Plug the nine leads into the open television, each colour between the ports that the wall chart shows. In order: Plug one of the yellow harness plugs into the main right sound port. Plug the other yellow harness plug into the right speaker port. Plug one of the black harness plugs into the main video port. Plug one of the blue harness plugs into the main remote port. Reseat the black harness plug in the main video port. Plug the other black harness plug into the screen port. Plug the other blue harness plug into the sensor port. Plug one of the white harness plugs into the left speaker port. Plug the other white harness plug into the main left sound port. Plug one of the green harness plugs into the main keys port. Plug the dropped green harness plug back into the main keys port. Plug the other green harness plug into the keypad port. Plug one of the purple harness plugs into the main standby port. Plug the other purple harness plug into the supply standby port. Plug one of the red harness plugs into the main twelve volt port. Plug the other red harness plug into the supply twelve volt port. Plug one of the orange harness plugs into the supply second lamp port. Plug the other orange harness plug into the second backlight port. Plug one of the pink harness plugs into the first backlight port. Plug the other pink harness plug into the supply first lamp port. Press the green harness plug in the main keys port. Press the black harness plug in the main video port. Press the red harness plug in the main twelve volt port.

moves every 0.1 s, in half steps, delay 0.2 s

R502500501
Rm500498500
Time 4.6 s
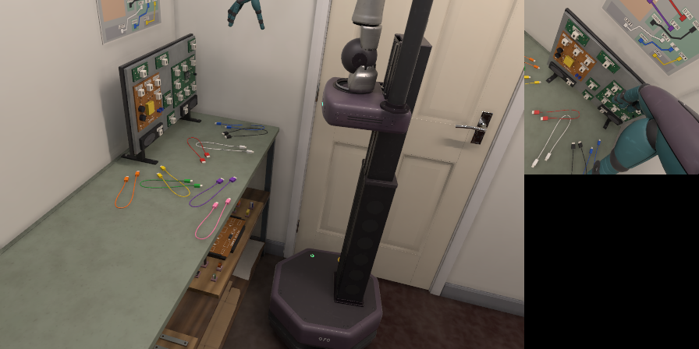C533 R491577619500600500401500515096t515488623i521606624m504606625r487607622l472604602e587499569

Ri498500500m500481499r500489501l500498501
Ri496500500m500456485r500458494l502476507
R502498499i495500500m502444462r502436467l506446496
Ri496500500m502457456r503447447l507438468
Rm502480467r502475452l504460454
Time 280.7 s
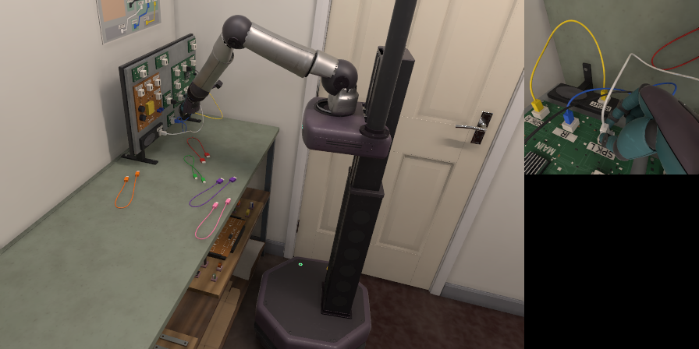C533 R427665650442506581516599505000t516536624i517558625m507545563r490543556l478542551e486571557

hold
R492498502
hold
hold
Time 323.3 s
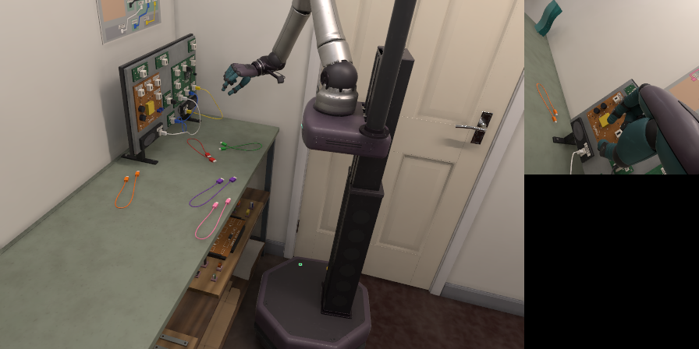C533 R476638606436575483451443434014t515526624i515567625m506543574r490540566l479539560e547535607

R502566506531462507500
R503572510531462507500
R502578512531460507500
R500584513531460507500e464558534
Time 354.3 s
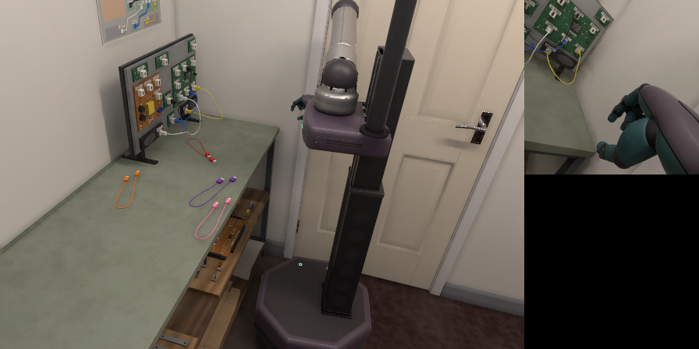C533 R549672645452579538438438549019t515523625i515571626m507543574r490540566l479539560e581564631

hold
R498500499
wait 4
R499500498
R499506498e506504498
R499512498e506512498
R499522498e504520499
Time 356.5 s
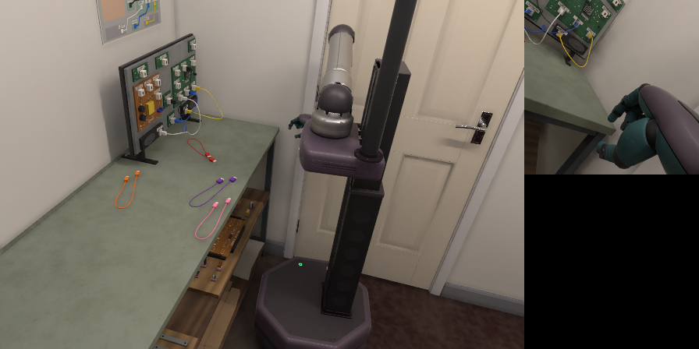C533 R549697645452579538438438549019t515523625i515571626m507543574r490540566l479539560e582588632

R499552498e500552500
R499550498e499550498
R499554498e499554498
R499558498e500558500
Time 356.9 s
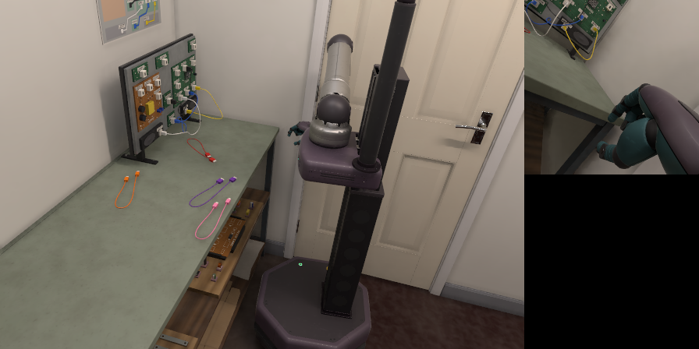C533 R549705645452579538438438549019t515523625i515571626m507543574r490540566l479539560e582597632

R499556498e500558500
R499554498e500554500
R499556498e500556500
R499556498e500556500
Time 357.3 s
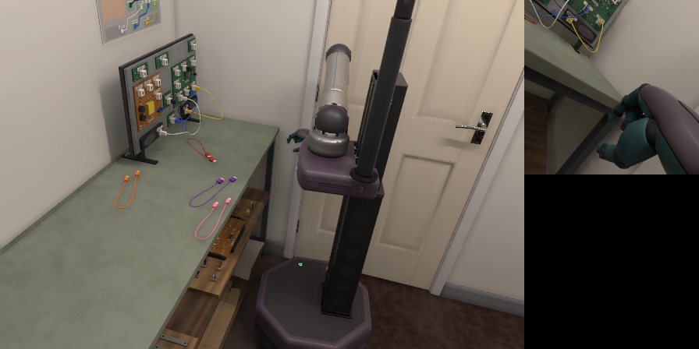C533 R549715645452579538438438549019t515523625i515571626m507543574r490540566l479539560e582606632

R499556498e500556500
R500556500e500558500
R500556500e500556500
R499556498e500556500
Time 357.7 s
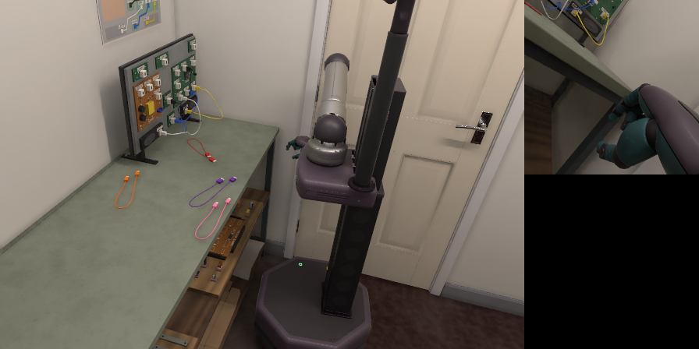C533 R549724645452579538438438549019t515523625i515571626m507543574r490540566l479539560e582616632

R499556498e500556500
R499554498e500556500
R499554498e500554500
R499554498e500554500
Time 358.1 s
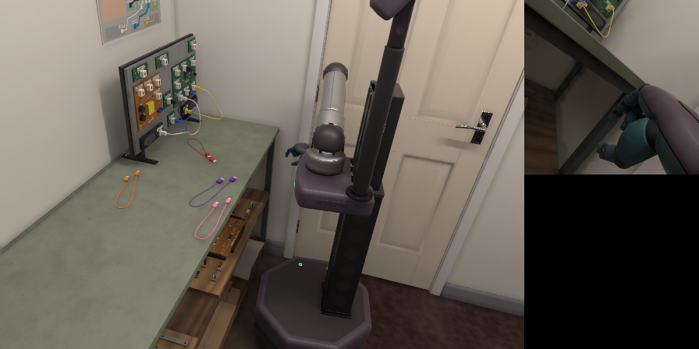C533 R549733645452579538438438549019t515523625i515571626m507543574r490540566l479539560e582625632

R499554498e499554498
R499558498e500558500
R500558500e500558500
R502556499e500558500
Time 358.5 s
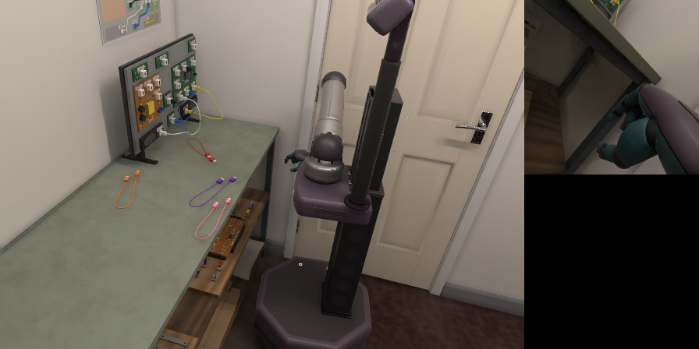C533 R549742645452579538438438549019t515523625i515571626m507543574r490540566l479539560e582634632

R500554500e500554500
R499552498e500552500
R499554498e500554500
R499556498e498556501
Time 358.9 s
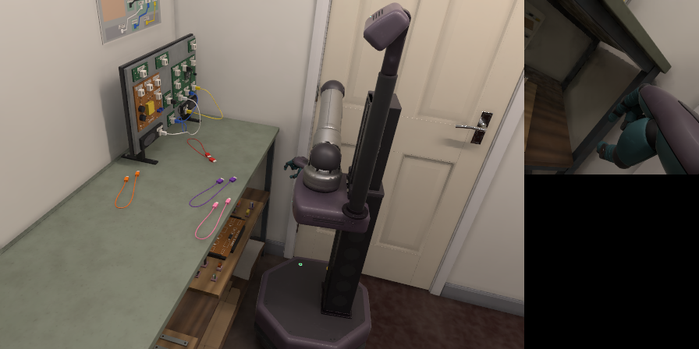C533 R549751645452579538438438549019t515523625i515571626m507543574r490540566l479539560e582643632

R499558498e498558501
R499558498e500558500
R499556498e500558500
R500554500e500554500
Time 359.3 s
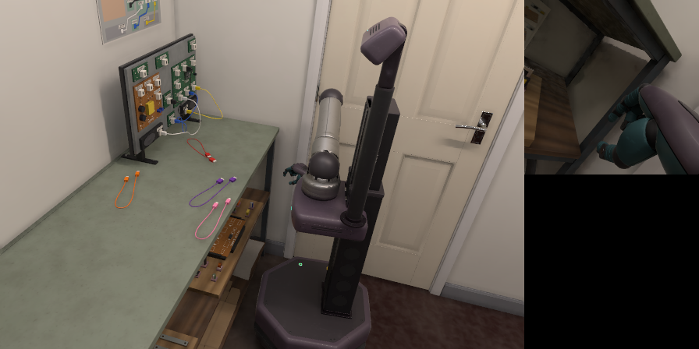C533 R549760645452579538438438549019t515523625i515571626m507543574r490540566l479539560e582652632

R500548500e499548498
R500542500e498542494
R499534498e498532494
R501524498e499524496
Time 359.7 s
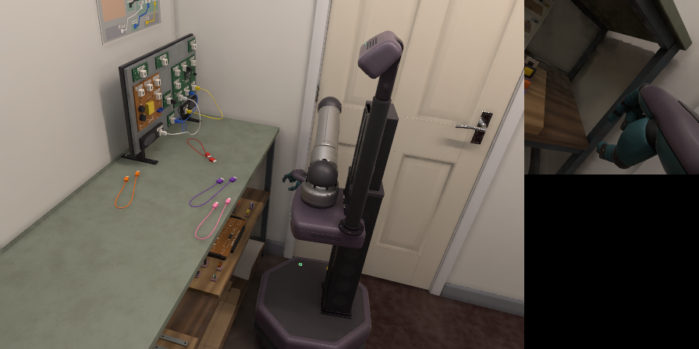C533 R549769645452579538438438549019t515523625i515571626m507543574r490540566l479539560e582660631

R499514498
hold
R500504500
hold
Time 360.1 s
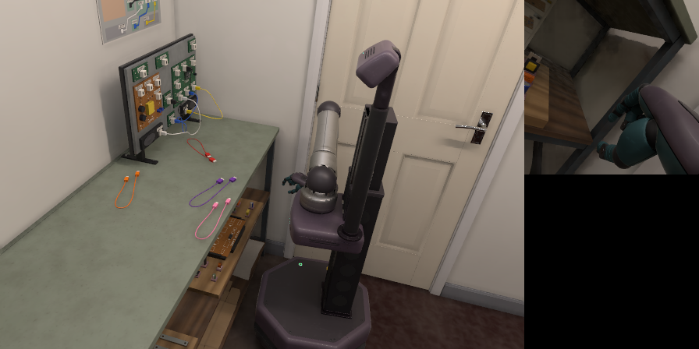C533 R549772645452579538438438549019t515523625i515571626m507543574r490540566l479539560e582663631

hold
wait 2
R499504498e499504498
R499510498e499510498
R499518498e499518498
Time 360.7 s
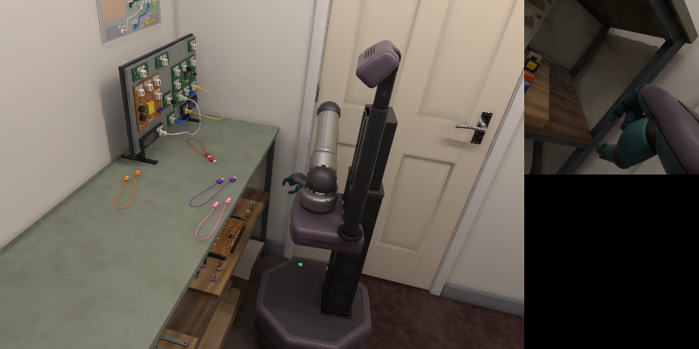C533 R549772645452579538438438549019t515523625i515571626m507543574r490540566l479539560e582664631

R499528498e500528500
R500538500e500538500
R500548500e500550500
R500558500e501558502
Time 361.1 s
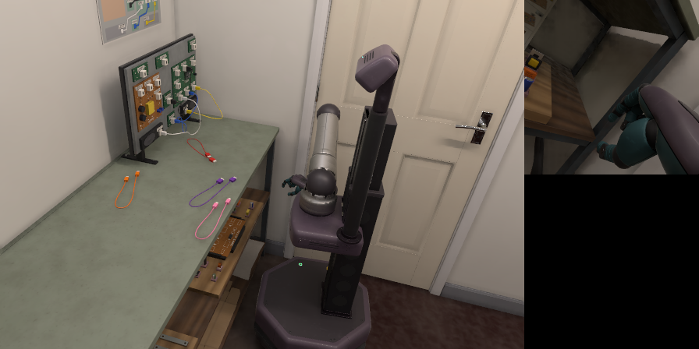C533 R549776645452579538438438549019t515523625i515571626m507543574r490540566l479539560e582668631

R499566498e501568504
R499570498e502572506
R499566498e501566504
R500562500e501564502
